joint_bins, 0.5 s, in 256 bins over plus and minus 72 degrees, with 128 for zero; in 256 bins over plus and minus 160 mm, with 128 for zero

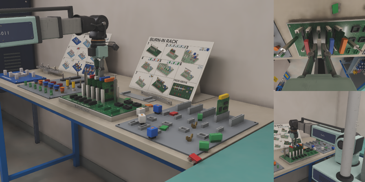R joints -1 93 71 77 0 -93 1, 657 11 115, 0 -1 -100, 0 -100 1, 11. Torso joints 679. Base. Camera -149 -1077 390, 67 70 -25, 73 -69 0

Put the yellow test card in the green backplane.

128 129 129 129 128 127 128 69 128 128 128 128
